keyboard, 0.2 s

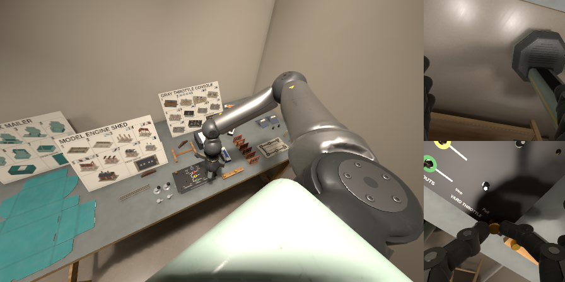R 7 678 366, 2 100 1, 35 -2 94, 9, tips 0 -14 145, 23 77 145, 0 12 146, -23 78 145. L -547 357 -134, 0 100 0, 82 0 57, 126, tips 0 76 145, 23 -74 147, 0 -74 147, -23 -74 147. Base. Head -34 49. Camera 741, 0 75 66, 100 0 0

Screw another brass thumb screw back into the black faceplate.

R> f2 s1 x9
